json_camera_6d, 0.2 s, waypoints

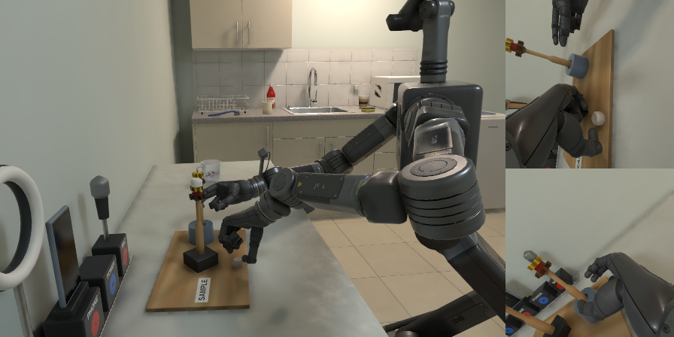R -114 97 980, -46 44 -77, -88 -12 46, 42, tips 15 18 124, 24 75 125, 6 75 125, -10 40 67, -22 39 60. L -40 208 824, -31 95 -1, 67 21 -71, 23, tips 17 -20 106, 17 -73 108, 6 -44 74, -10 -40 67, -22 -39 60. Base. Camera 453, -1 -96 -27
{"right": {"position": [-0.114, 0.097, 0.980], "rotation": [-0.108, -0.889, -0.445, -0.881, -0.122, 0.458], "gripper": 0.042, "thumb": [0.015, 0.018, 0.124], "index": [0.024, 0.075, 0.125], "middle": [0.006, 0.075, 0.125], "ring": [-0.010, 0.040, 0.067], "little": [-0.022, 0.039, 0.060]}, "left": {"position": [-0.040, 0.208, 0.824], "rotation": [0.675, 0.234, 0.700, 0.668, 0.210, -0.714], "gripper": 0.023, "thumb": [0.017, -0.020, 0.106], "index": [0.017, -0.073, 0.108], "middle": [0.006, -0.044, 0.074], "ring": [-0.010, -0.040, 0.067], "little": [-0.022, -0.039, 0.060]}, "base": [0.000, 0.000, 0.000]}

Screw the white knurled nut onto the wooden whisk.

{"right": {"position": [-0.114, 0.097, 0.980], "rotation": [-0.109, -0.889, -0.446, -0.881, -0.122, 0.458], "gripper": 0.042, "thumb": [0.015, 0.018, 0.124], "index": [0.024, 0.075, 0.126], "middle": [0.006, 0.075, 0.125], "ring": [-0.010, 0.040, 0.066], "little": [-0.022, 0.039, 0.060]}, "left": {"position": [-0.041, 0.208, 0.824], "rotation": [0.675, 0.234, 0.700, 0.668, 0.211, -0.714], "gripper": 0.023, "thumb": [0.017, -0.021, 0.106], "index": [0.016, -0.073, 0.108], "middle": [0.006, -0.044, 0.073], "ring": [-0.010, -0.041, 0.067], "little": [-0.021, -0.039, 0.060]}, "base": [0.000, 0.000, 0.000]}
